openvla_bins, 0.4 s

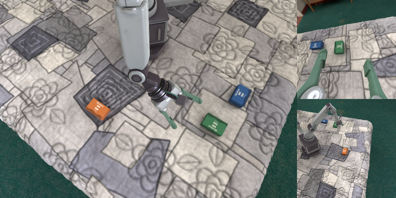R 120 44 518, 67 53 52, -67 73 14, 100. Camera 696, -3 -34 -94

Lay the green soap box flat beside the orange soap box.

193 146 161 153 90 99 255
